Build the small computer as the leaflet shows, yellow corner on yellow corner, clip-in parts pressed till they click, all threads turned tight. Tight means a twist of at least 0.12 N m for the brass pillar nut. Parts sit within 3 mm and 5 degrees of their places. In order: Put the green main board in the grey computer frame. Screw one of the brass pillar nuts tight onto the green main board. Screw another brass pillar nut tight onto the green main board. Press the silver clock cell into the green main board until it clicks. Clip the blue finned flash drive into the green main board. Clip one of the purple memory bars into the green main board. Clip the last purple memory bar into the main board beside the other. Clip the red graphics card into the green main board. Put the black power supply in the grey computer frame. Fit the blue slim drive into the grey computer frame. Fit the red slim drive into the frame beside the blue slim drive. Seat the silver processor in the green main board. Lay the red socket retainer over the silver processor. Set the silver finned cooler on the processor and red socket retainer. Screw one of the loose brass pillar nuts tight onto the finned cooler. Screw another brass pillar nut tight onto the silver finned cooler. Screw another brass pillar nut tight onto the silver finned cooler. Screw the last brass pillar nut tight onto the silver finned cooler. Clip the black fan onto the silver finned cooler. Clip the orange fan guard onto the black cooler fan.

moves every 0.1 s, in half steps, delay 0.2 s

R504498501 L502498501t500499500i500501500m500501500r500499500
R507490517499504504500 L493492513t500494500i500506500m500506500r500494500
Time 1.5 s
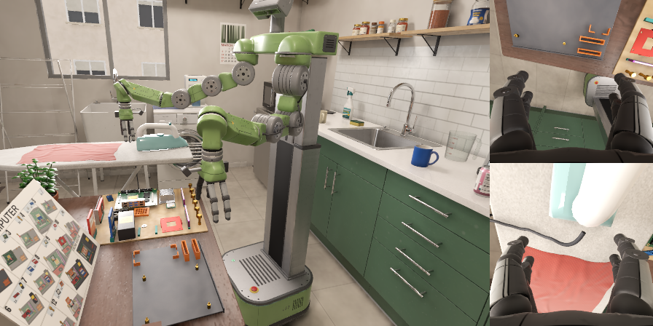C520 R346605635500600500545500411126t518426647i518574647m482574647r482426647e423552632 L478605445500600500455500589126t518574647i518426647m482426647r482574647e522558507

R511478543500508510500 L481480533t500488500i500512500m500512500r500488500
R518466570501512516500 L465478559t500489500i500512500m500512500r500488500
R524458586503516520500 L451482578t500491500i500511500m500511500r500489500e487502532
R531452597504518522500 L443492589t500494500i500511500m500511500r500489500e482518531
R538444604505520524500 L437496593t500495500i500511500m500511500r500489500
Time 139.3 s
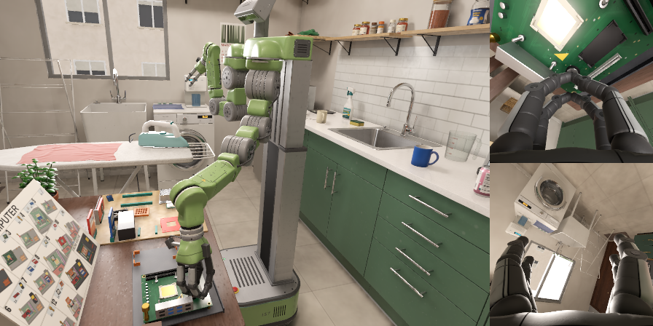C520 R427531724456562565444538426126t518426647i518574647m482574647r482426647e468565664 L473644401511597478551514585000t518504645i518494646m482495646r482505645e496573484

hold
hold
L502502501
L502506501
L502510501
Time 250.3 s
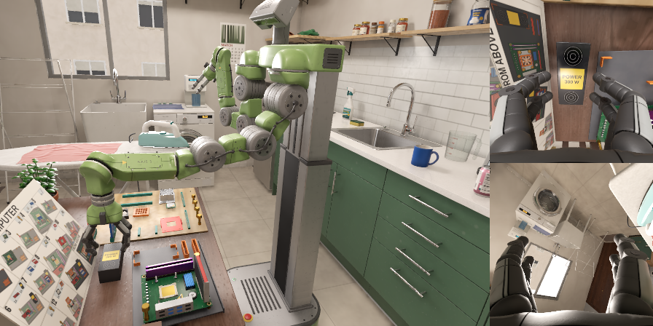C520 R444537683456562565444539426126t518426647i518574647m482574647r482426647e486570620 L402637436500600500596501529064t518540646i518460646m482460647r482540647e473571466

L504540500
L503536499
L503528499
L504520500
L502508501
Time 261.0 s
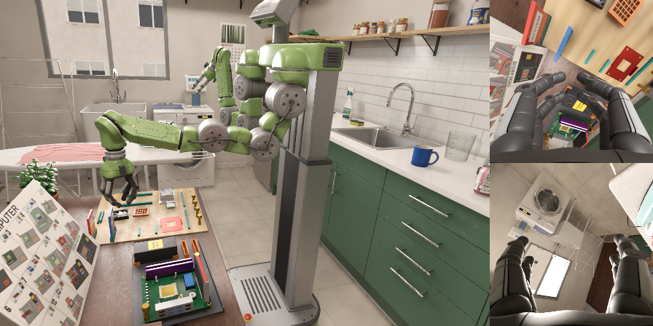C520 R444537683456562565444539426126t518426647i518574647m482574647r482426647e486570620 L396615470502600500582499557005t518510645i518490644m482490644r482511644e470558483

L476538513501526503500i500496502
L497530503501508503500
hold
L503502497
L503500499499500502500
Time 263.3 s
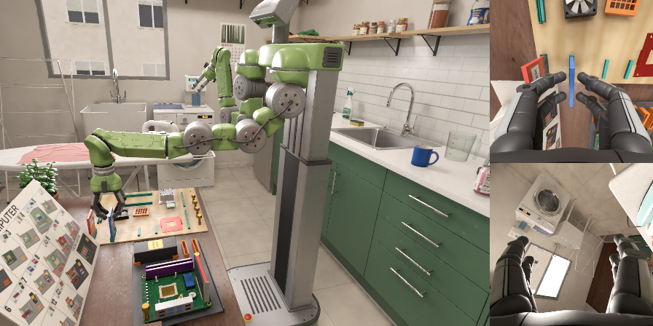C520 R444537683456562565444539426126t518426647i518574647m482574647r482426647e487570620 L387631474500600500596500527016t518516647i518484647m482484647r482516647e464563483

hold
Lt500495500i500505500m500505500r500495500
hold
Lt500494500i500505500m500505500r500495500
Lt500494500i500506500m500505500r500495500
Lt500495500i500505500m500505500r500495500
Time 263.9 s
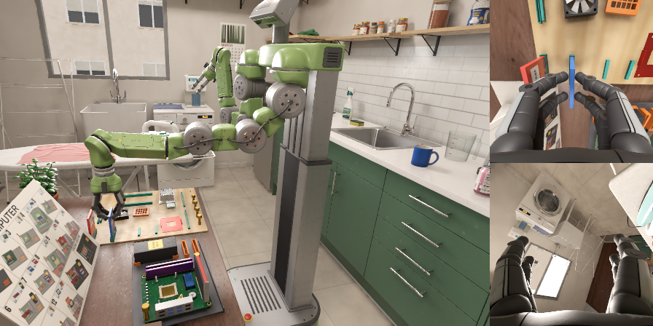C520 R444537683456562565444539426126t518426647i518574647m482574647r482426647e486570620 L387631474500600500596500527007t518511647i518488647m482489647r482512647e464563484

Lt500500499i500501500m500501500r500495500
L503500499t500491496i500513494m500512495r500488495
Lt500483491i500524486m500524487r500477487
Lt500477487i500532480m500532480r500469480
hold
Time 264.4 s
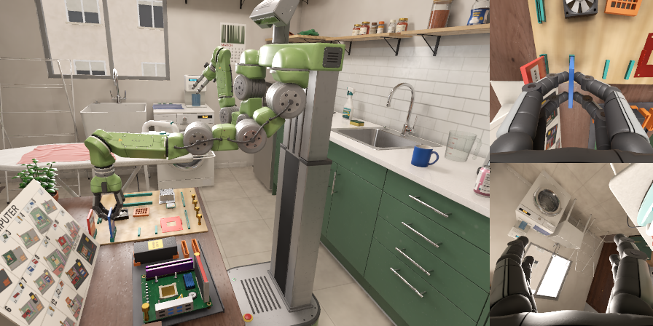C520 R444537683456562565444539426126t518426647i518574647m482574647r482426647e486570620 L387631474500600500596500527002t518508647i518491647m482490647r482508647e464563484

Lr500471482
hold
hold
L503480499
L505460498
L511436494
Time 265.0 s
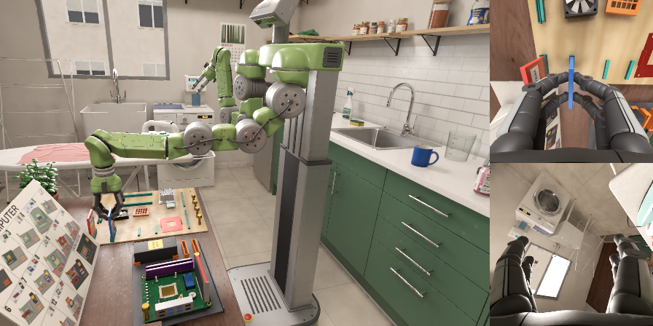C520 R444537683457562565444539426126t518426647i518574647m482574647r482426647e487570620 L387630474500600500596500527001t518508646i518491646m482491646r482508646e464563484

L525426485500498500500
L548424467
L575436449500496500500
L589452436
L595464432e566512477
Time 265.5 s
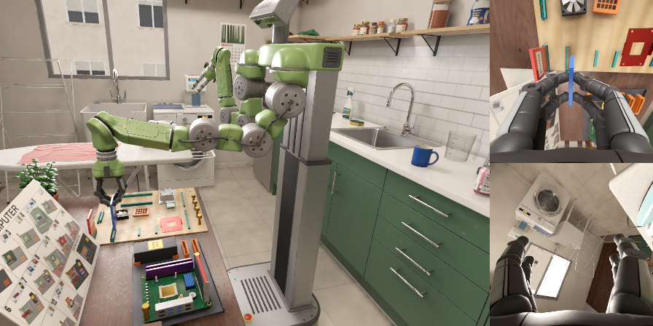C520 R444537683457562565444539426126t518426647i518574647m482574647r482426647e487570620 L393615470499600500596501528001t518508646i518491646m482491646r482508646e469559482

L597476433502496496500e565516479
Re497500501 L598484431e567510480
Re497500503 L598492431500496496500e566508482
L601496430e564512486
L603500431501496498500e560522486
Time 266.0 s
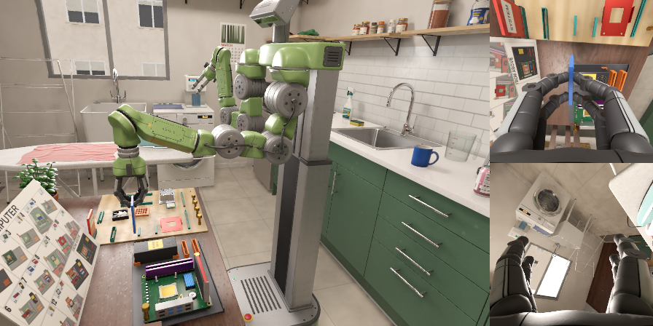C520 R444537683456562565444539426126t518426647i518574647m482574647r482426647e486570620 L420607451498600500595501531001t518507646i518491646m482491646r482508646e491563477

L600500432501496498500e557524487
Re498500499 L594504435e547524489
L584508442499498497500
L562522456
L539530472501498498500
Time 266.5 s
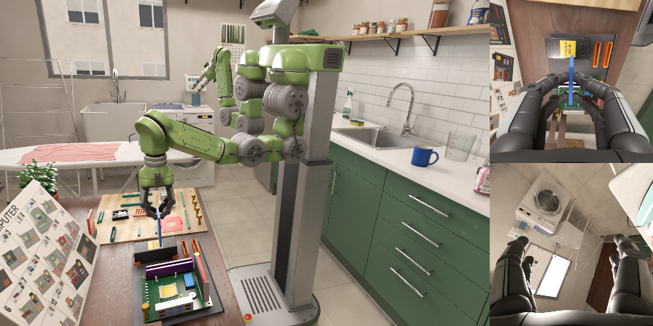C520 R444537683456562565444539426126t518426647i518574647m482574647r482426647e486570620 L444608435499600500594501533001t518507646i518491646m482491646r482508646e506570474

L519524487
Lt500480489
L503500499499500497500
hold
hold
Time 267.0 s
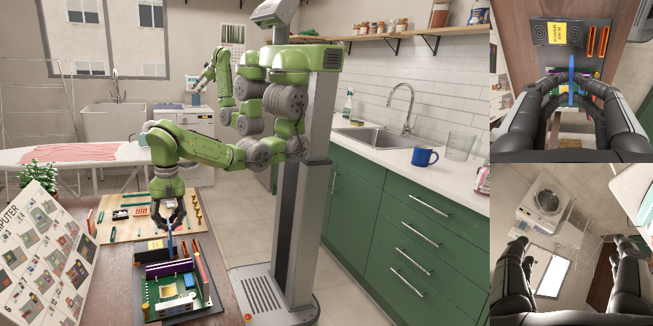C520 R444537683456562565444539426126t518426647i518574647m482574647r482426647e486570620 L449612431500600501594500534001t518508646i518491646m482491646r482508646e508573474

hold
hold
L502500501
hold
hold
L502498501
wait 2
B497497500
B488489500
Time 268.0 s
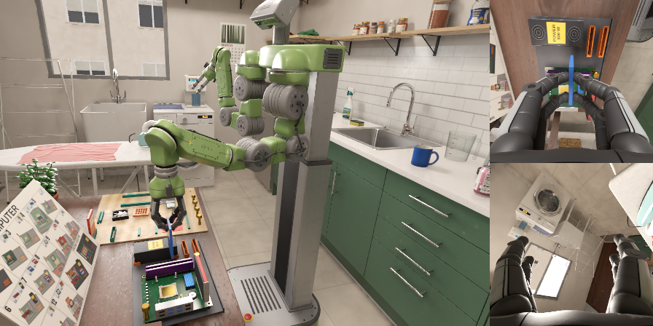C520 R444537683456562565444539426126t518426647i518574647m482574647r482426647e486570620 L449612431500600500594500534001t518508646i518491646m482491646r482508646e508573474

L502498501499500502500 B475478500
B465469500
B461465500
B463467499
B470474499
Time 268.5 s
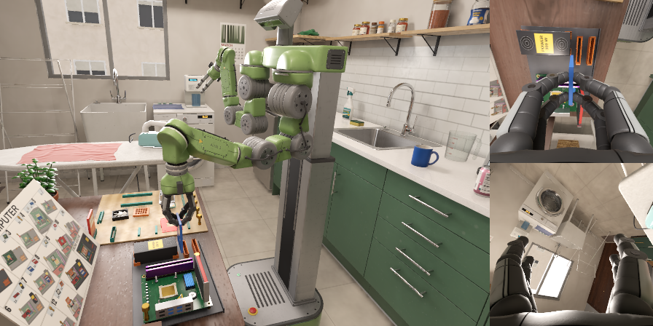C520 R454537697456562565444539427126t518426647i518574647m482574647r482426647e496570635 L458612446500600500594500534001t518508646i518491646m482491646r482508646e518573489

B483485500
hold
L493508486
hold
hold
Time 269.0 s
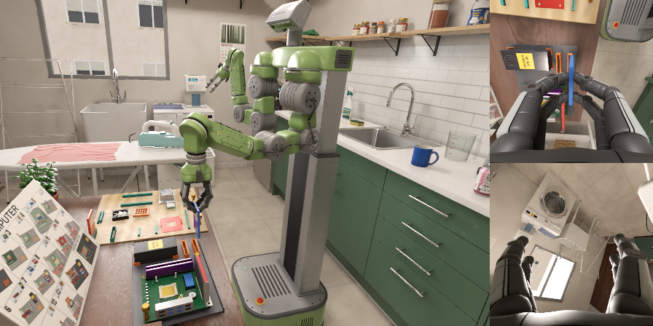C520 R459537706456562565444539426126t518426647i518574647m482574647r482426647e501570643 L464612455500600500594500534001t518508646i518491646m482491646r482508646e523573497

hold
hold
hold
hold
hold
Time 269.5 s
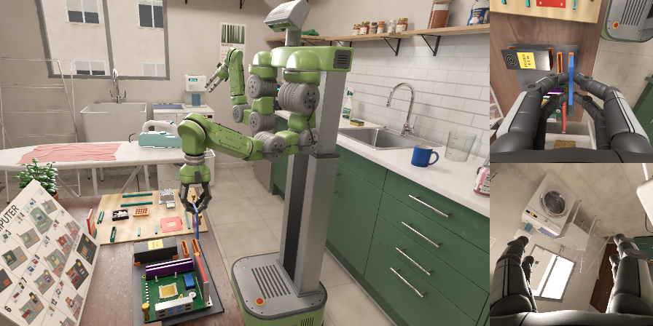C520 R460537707456562565444538426126t518426647i518574647m482574647r482426647e501570644 L464612456499600500594501534001t518508646i518491646m482491646r482508646e524573498

hold
L503518495498500499500
L504536491496502498500
L503542493
L503532495
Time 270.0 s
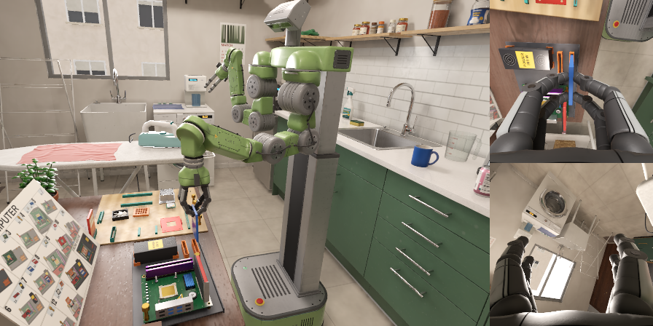C520 R459537706457562565444539426126t518426647i518574647m482574647r482426647e501570644 L464616454501600499594500534001t518508646i518491646m482491646r482508646e523575497

hold
L503506499
Lt500481490m500531480r500471481
hold
hold
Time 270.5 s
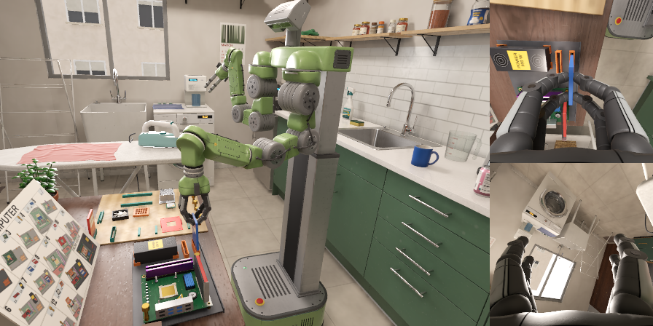C520 R459537706457562565444539426126t518426647i518574647m482574647r482426647e501570644 L464621453501600499594500533001t518508646i518491646m482491646r482508646e524578498

hold
L502498501
L503500503499500502500
L502504505
L503508503
L502510501
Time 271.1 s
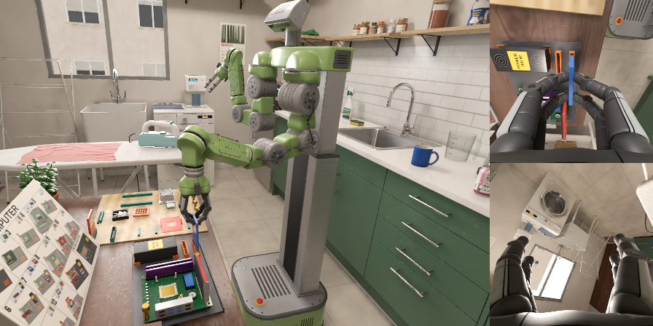C520 R459537706457562565444539426126t518426647i518574647m482574647r482426647e501570644 L464621454500600498594501533001t518508646i518491646m482491646r482508646e524579498

L503510499
L503510499
L503510499
L503510499
L503510499
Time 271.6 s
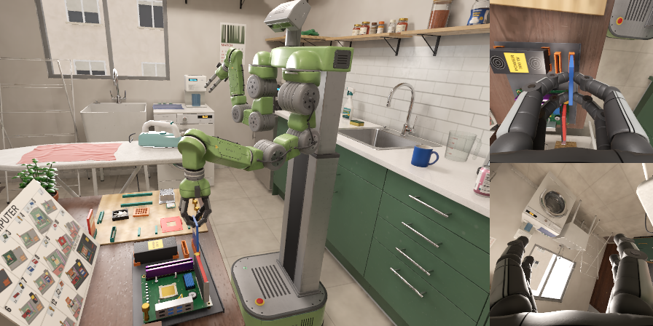C520 R459537706457562565444539426126t518426647i518574647m482574647r482426647e501570644 L464624454500600498594500533001t518508646i518491646m482491646r482508646e524580498

L502510501
L502510501
L503510499
L503510499
L503510499
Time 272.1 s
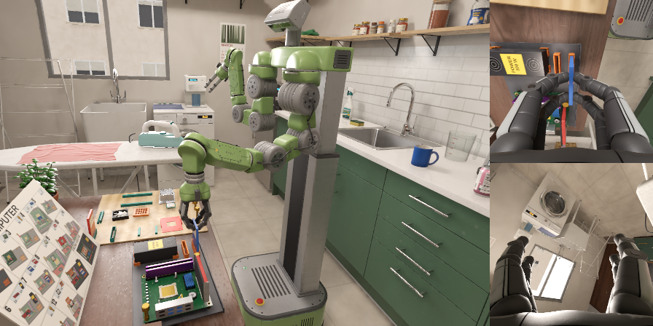C520 R459537706457562565444539426126t518426647i518574647m482574647r482426647e501570644 L464627454500600498594500533001t518508646i518491646m482491646r482508646e525582499

L502510501
L502506501
L503504499
hold
hold
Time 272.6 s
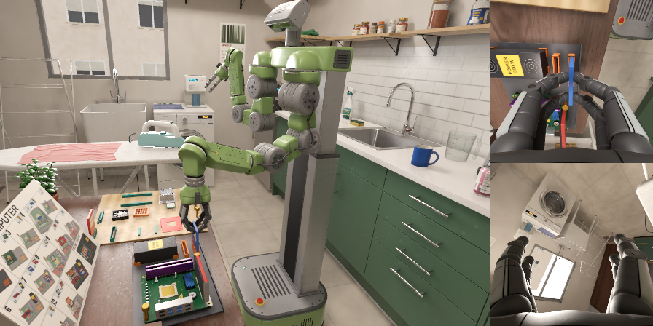C520 R459537706457562565444539426126t518426647i518574647m482574647r482426647e501570644 L464629454500600498594501533001t518508646i518491646m482491646r482508646e525583499

L502500501
Lt500490496i500517492m500517492r500484492
Lt500499500i500501500m500501500r500499500
Lt500501500i500499500m500499500r500501500
Lt500501500i500499500m500499500r500501500
Lt500502499i500499499m500499499r500501499
Lt500502499i500498499m500498499r500502499
Lt500506500i500495500m500495500r500506500
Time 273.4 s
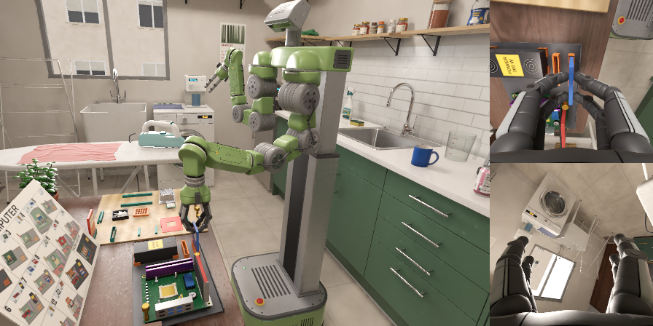C520 R459537706457562565444539426126t518426647i518574647m482574647r482426647e501570644 L464629454500600498594501533005t518510647i518489647m482489647r482510647e525583499

Lm500495500
hold
L503498499t500501500m500499500
hold
L503498499
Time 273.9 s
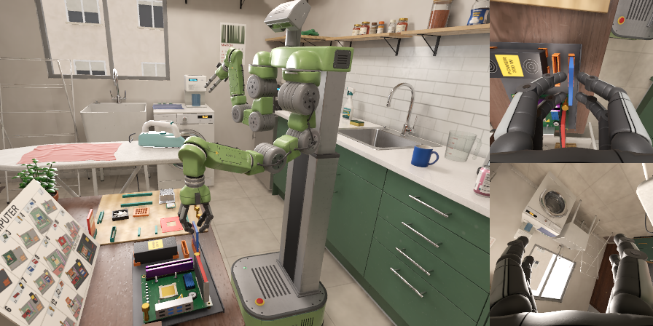C520 R459537706457562565444539426126t518426647i518574647m482574647r482426647e501570644 L464629454500600498594501533016t518516647i518484647m482484646r482516646e525583499

L502490501
L502474501
L497454501
L492432503
L476420509
L452418518500502500500
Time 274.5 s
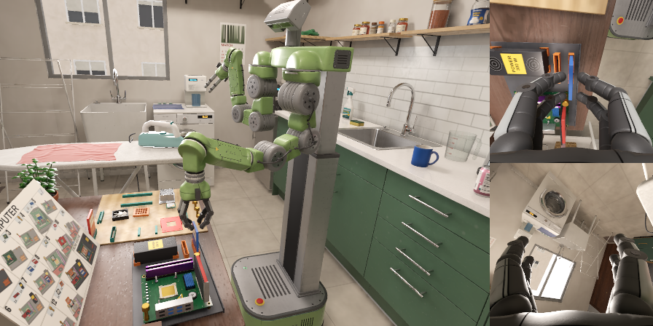C520 R459537706457562565444539426126t518426647i518574647m482574647r482426647e501570644 L463622454500600498594501533016t518516646i518484647m482484646r482516646e524578498

L428424526
L412436532502502501500
L404452535502504501500e427456491
L401464538e422462493
L398474539e422460497
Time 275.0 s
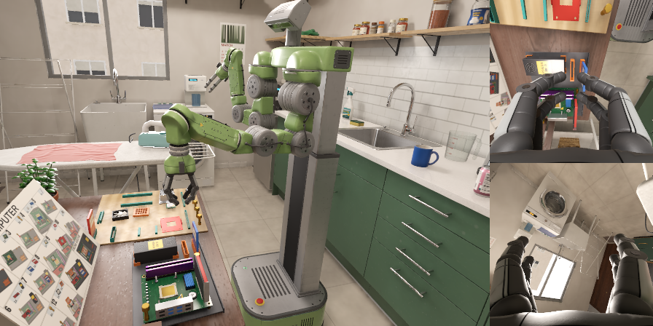C520 R459537706457562565444539426126t518426647i518574647m482574647r482426647e501570644 L447604460500600499595500532016t518516646i518484647m482484646r482516646e510563496

L398484539501502503500
L396492540501504503500
L396498540
L398500539500504504500e420474507
L404504535
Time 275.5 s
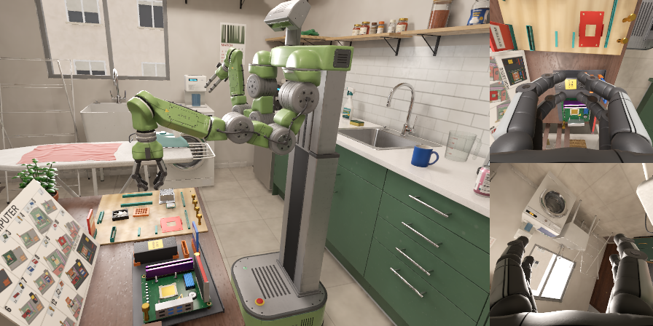C520 R459537706457562565444539426126t518426647i518574647m482574647r482426647e501570644 L420599471501600500596499529016t518516646i518484647m482484646r482516646e488553496

L426514527
L450526517
L477530507
L493516501
L501506498
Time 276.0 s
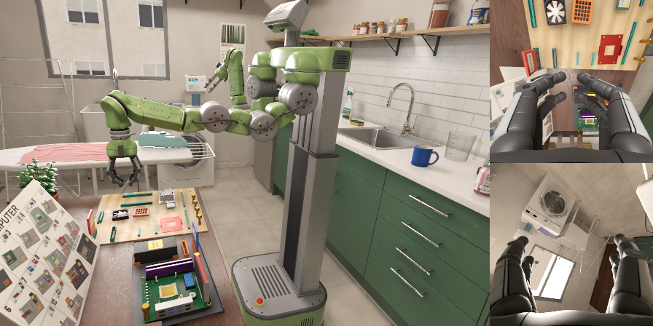C520 R459537707457562565444539426126t518426647i518574647m482574647r482426647e501570644 L400603478501600500596499528016t518516646i518484647m482484646r482516646e475547497

hold
hold
L501498498500502500500 B503500500
B512500500
L501500498 B525501500
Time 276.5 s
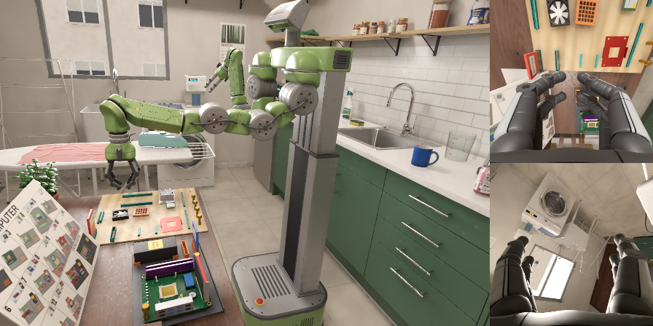C520 R459537706457562565444539426126t518426647i518574647m482574647r482426647e501570644 L400604478500600500596501528016t518516646i518484647m482484646r482516646e474548497

B536501500
B544501500
B546501500
B543501500
B535501500
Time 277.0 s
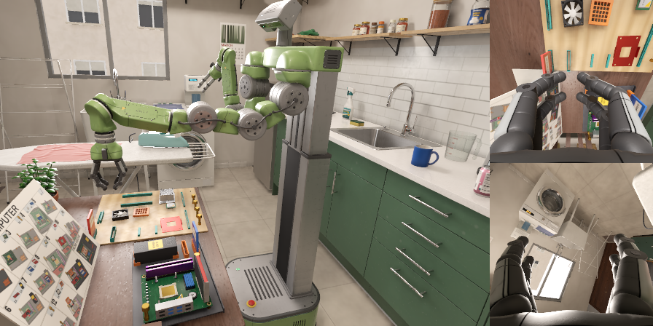C520 R444537702456562565444539426126t518426647i518574647m482574647r482426647e483570638 L384604474500600500596500527016t518516646i518484647m482484646r482516646e457548492

B524501501
hold
L513492501
hold
hold
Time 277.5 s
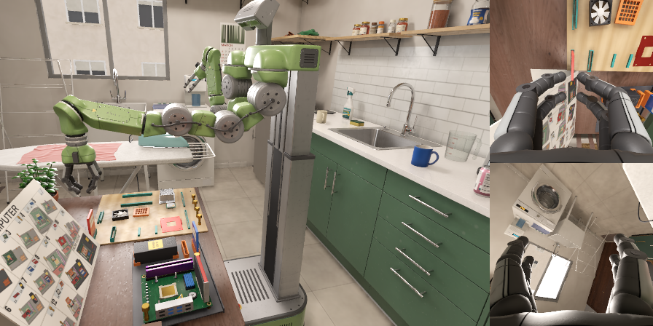C520 R431537697457562565444539426126t518426647i518574647m482574647r482426647e474570636 L371605469500600500596500527016t518516646i518484647m482484646r482516646e447548489

hold
hold
hold
hold
hold
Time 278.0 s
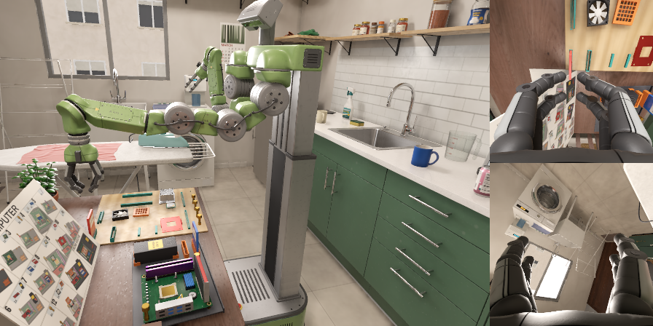C520 R431537698457562565444539426126t518426647i518574647m482574647r482426647e474570635 L372604470500600500596500527016t518516646i518484647m482484646r482516646e447548489

R507498499 L506498501
R503508499e496510498 L503508499e496508498
R501526498e496526498 L501526498e496524498
R499542497e498542499 L503542499e498540499
R501550498e498552499 L503552499e500548500
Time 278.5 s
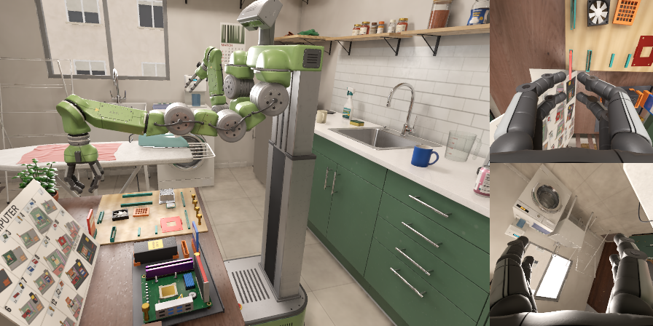C520 R432538698456562565444539426126t518426647i518574647m482574647r482426647e474573635 L372605470500600500596500527016t518516646i518484647m482484646r482516646e447550488

R503552499e498554499 L503552499e498550499
R504546500e498548499 L504546500e498546499
R504534500e498536499 L504534500e498538499
R503516499e497518501 Le496524500
L503502499
